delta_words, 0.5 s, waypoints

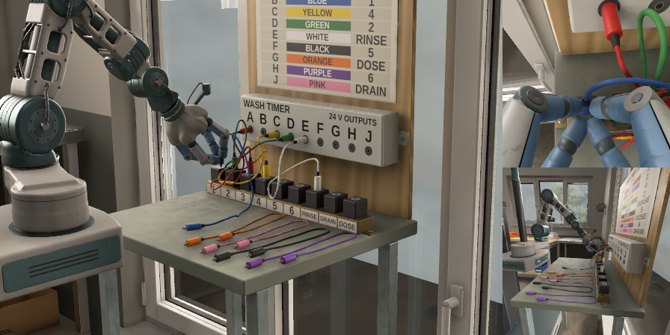R -95 429 1949, 53 74 41, 1 48 -88, 11, tips 0 -19 156, 18 0 155, 0 11 153, -9 0 153. Base. Camera 523, -1 23 97, 100 2 0

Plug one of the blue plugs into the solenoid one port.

R down 3 tipaway 0 close 11t500514493i479500488m500484490r514500491 B500500500
